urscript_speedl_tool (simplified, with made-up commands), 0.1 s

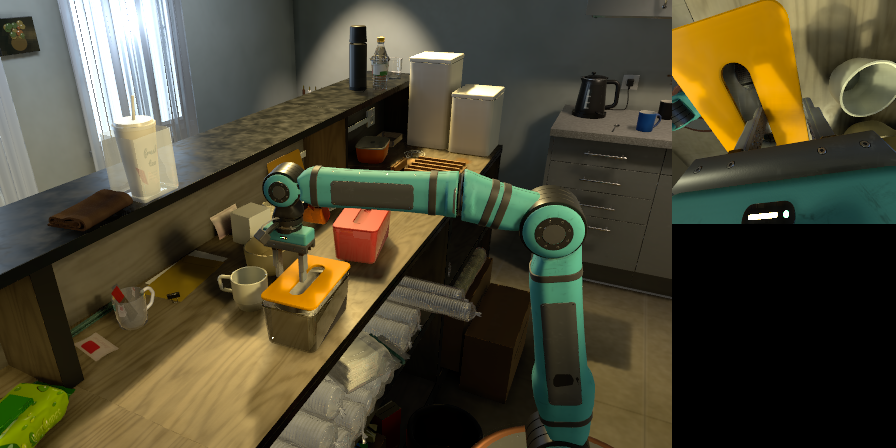R -117 638 1078, 0 100 0, -91 0 40, 51. Base. Camera 774, -1 43 90, 100 2 0

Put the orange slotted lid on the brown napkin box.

speedl(in_tool([0.000, 0.000, 0.000, 0.00, 0.00, 0.00]), a=5)
rq_move(148)
set_base([0.000, 0.000, 0.00])
